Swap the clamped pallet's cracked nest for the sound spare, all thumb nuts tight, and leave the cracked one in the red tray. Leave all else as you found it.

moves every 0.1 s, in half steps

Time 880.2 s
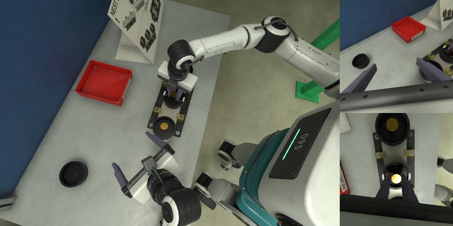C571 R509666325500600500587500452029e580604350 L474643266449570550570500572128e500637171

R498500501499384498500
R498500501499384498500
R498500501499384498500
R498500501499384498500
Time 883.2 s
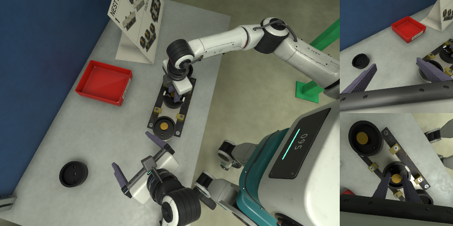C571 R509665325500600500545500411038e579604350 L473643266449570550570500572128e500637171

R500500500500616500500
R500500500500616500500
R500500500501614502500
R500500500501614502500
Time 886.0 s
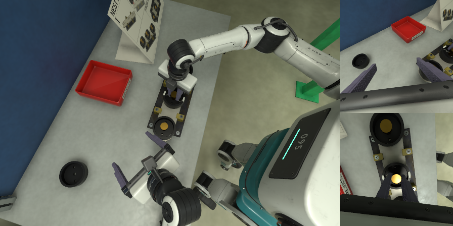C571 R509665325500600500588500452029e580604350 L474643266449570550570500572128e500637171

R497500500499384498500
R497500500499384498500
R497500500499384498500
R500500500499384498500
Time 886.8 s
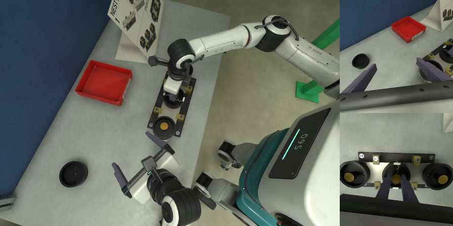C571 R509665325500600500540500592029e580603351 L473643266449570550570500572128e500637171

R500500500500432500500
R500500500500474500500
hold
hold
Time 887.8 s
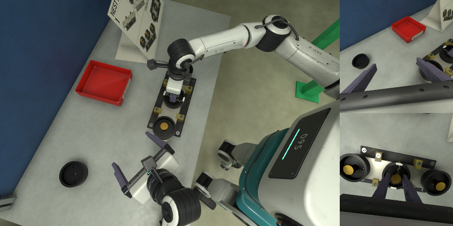C571 R509665325500600500534500594039e580603351 L473643266449570550570500572128e500637171

R500500500500616500500
R500500500500616500500
R499500498500616500500
R499500498500616500500
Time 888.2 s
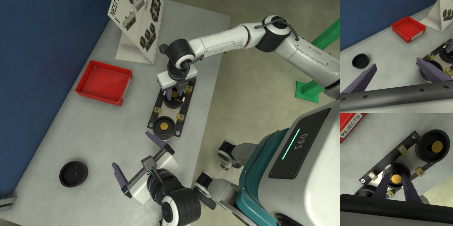C571 R509665325500600500595500532039e580603350 L473643266449570550570500572128e500637171

R500500500500614500500
R500500500500614500500e499510498
R500500500500616500500
R500500500501616502500
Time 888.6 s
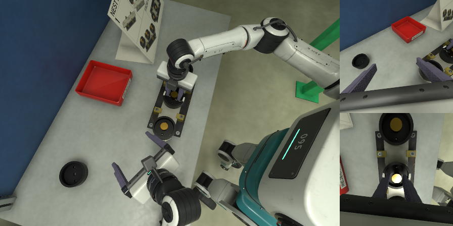C571 R509665325500600500585500447039e579604350 L473643266449570550570500572128e500637171

R500500500501616502500
R500500500500614500500
R501500502500614500500
R500500500500616500500
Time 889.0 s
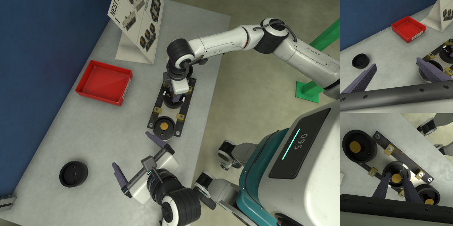C571 R509665325500600500513500401039e579605350 L473643266449570550570500572128e500637171

R500500500500616500500
R500500500500616500500
R500500500501614502500
R500500500503614500500
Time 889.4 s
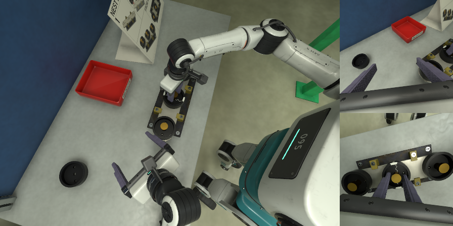C571 R509665325500600500439500420039e580605350 L473643266449570550570500572128e500637171

R500500500500616500500
R500500500500616500500
R500500500500616500500
R500500500500616500500
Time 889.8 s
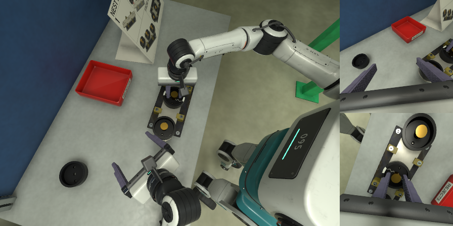C571 R509665325500600500400500508039e579606350 L473643266449570550570500572128e500637171

R500502500500606500480
R500502500500568500500
R500500500500518500500
R500498500500456500500
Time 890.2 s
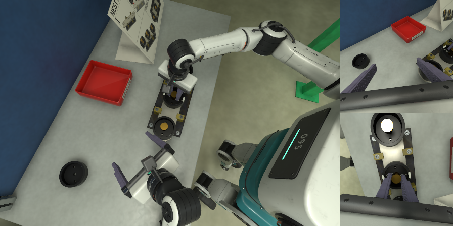C571 R509665325500600500417500555029e580607350 L473643266449570550570500572128e500637171

R498498501500408500500
R498498501500388500500
R498498501500384500500
R498498501500382500500
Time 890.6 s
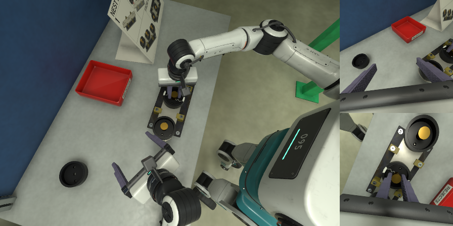C571 R509665325500600500402500481029e580606350 L473643266449570550570500572128e500637171

R498498501500384500500
R498498501500384500500
R498498501500384500500
R498498501500384500500
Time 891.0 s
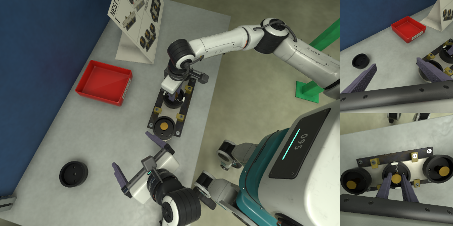C571 R509665325500600500444500417029e580605350 L473643266449570550570500572128e500637171

R498498501499384498500
R498498501499386498500
R498498501500386500500
R498498501500384500500
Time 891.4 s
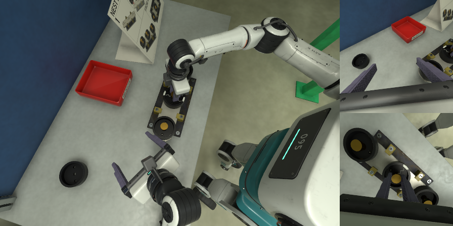C571 R509665325500600500539500408029e580604350 L473643266449570550570500572128e500637171

R498498501500384500500
R498498501500384500500
R498498501499384498500
R498498501499384498500
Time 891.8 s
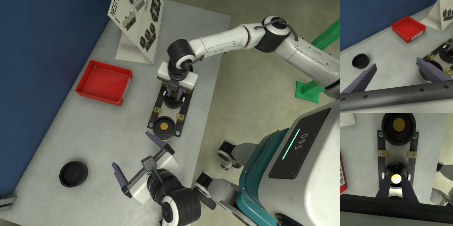C571 R509665325500600500596500473029e580603350 L473643266449570550570500572128e500637171

R498498501499384498500
R498498501499386498500
R498498501499386498500
R498498501500384500500
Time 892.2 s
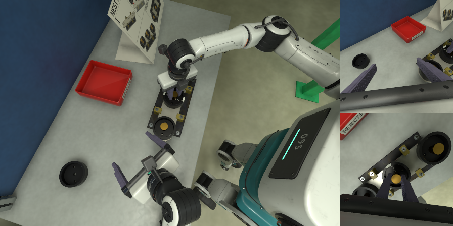C571 R509665325500600500588500547029e580603350 L473643266449570550570500572128e500637171

R498498501500384500500
R498498501500384500500
R498498501500392500510
R498498501500432500509
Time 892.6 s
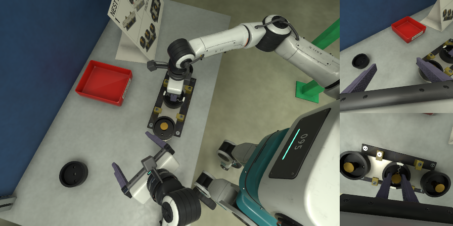C571 R509665325500600500510500600029e580602350 L473643266449570550570500572128e500637171

R498498501500474500500
hold
hold
hold
hold
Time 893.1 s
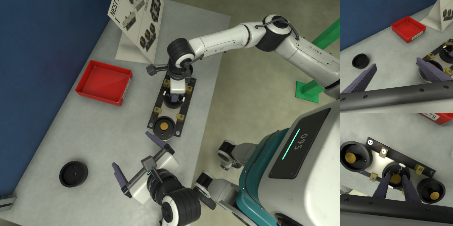C571 R509665325500600500498500600038e580602350 L473643266449570550570500572128e500637171

hold
R500502500500550500500
R500500500500598500500
R500500500500614500500
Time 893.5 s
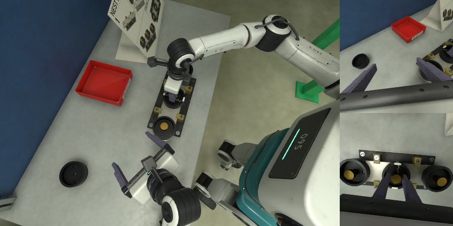C571 R509665325500600500545500590038e580602350 L473643266449570550570500572128e500637171

R500500500500616500500
R500500500500616500500
R500500500500614500500
R500500497500614500500e499508498
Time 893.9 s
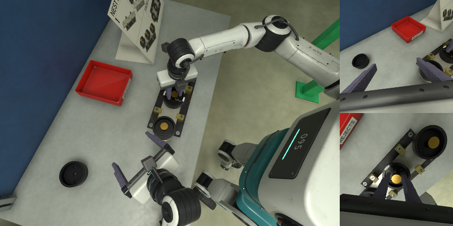C571 R509665325500600500598500522038e580603350 L473643266449570550570500572128e500637171

R499500498500616500500
R500500500500616500500
R501500502500616500500
R501500502502616499500
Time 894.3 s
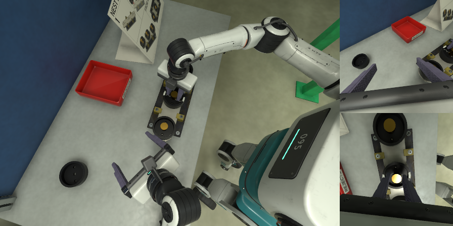C571 R509665325500600500578500438038e580604350 L473643266449570550570500572128e500637171

R500500500502614499500
R499500498501614502500
R500500500501616502500
R500500500500616500500
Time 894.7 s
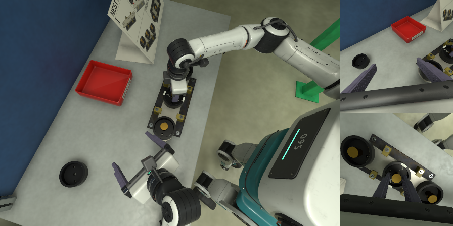C571 R509665325500600500513500401038e579604350 L473643266449570550570500572128e500637171

R500500500500616500500
R500500500501614502500
R500500500501614502500
R500500500500616500500
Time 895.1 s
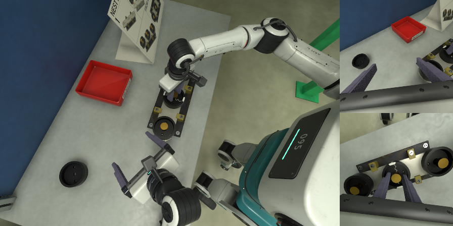C571 R509665325500600500431500427038e580605350 L473643266449570550570500572128e500637171

R500500500500616500500e498514497
R500500500500616500500
R502502499500614500500
R500500500502614499500
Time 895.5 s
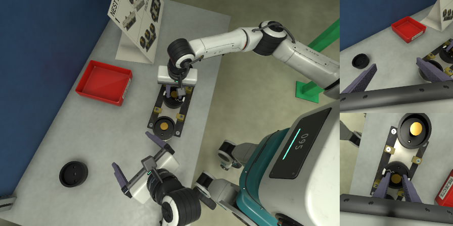C571 R509665325500600500402500518038e580607350 L473643266449570550570500572128e500637170

R500500500502608499481
R500500500500568500500
R500500500500518500500
R500500500500456500500
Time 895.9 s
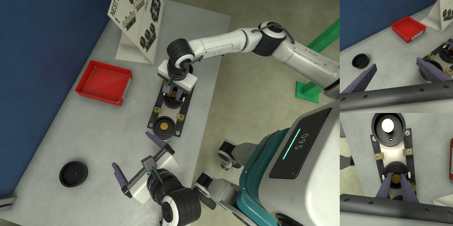C571 R509665325500600500414500551029e579607350 L473643266449570550570500572128e500637170

R498500501500408500500
R498498501500388500500
R498498501500384500500
R498498501500384500500
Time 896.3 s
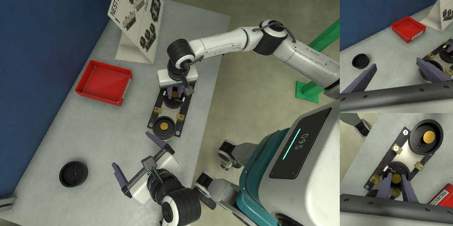C571 R509665325500600500405500469029e579606350 L473643266449570550570500572128e500637170

R498498501500384500500
R498498501499384498500
R498498501499384498500
R498498501500384500500
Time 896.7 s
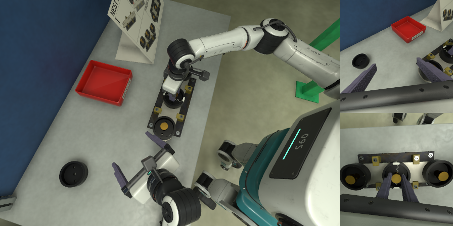C571 R509665325500600500454500411029e579605350 L473643266449570550570500572128e500637170

R498496501500384500500
R498496501500384500500
R497496500499384498500
R497496500499384498500
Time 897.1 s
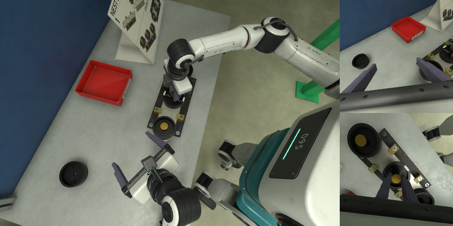C571 R509665325500600500540500408029e579604350 L473643266449570550570500572128e500637170

R497496500500384500500
R497496500497384500500
R497496500497384500500
R497494500499384498500
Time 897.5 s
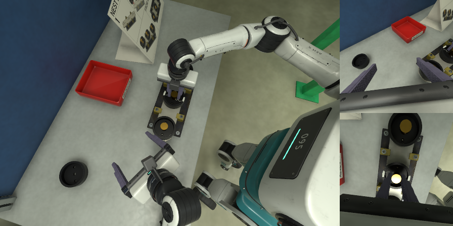C571 R509665325500600500599500485029e580603350 L473643266449570550570500572128e500637170

R497494500499384498500
R497494500499384498500
R498494501499384498500
R500494500500384500500
